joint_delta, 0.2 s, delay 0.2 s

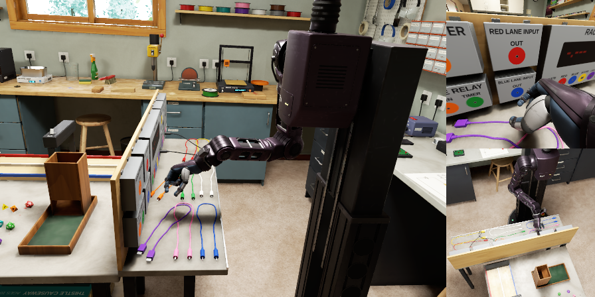R joints -13 12 -21 118 -15 -54 81, 414 -74 107, 37 50 -78, 80 -61 -1, 13, tips 12 22 104, 12 57 105, 5 36 62, -8 34 55, -18 33 50. Torso joints 788. Base. Camera 358 810 611, -10 -92 -38, -100 8 6

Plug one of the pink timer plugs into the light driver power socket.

R602500336412459507522501t500500500i500500500m500500499r500500500l500500500 B500500500
